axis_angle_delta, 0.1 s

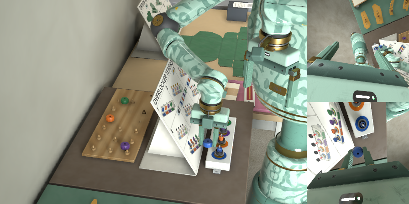R 283 -134 124, 0 0 -100, -54 84 -1, 30. L 389 134 467, 0 0 -100, 0 -100 0, 110. Base. Camera 1264 729 1080, -56 -64 -53, -75 66 -1

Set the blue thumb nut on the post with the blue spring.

right position: -5.4 -0.7 -1.8; rotation: 0.00 0.00 1.00 9.5; gripper: 2.1
left position: 0.0 0.0 0.0
base: 0.0 0.0 0.0
